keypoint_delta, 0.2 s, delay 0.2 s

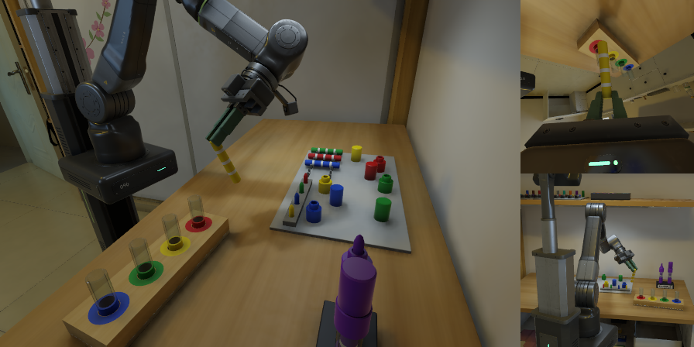R -91 165 498, -63 64 -45, 47 -15 -87, 16. Base. Camera 370, -2 44 90, 100 5 0

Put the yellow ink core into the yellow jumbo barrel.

R461505453480447464483455479 B500500500
